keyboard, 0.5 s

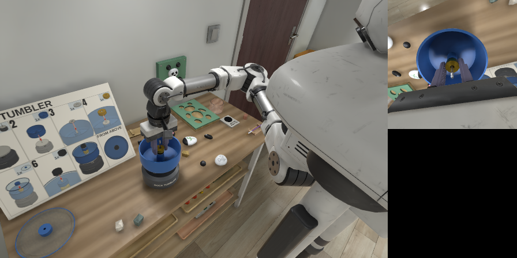R -77 525 524, 0 100 0, -79 0 -62, 30. Base. Camera 671, 5 63 77, 100 -8 0

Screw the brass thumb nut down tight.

> e64 x30
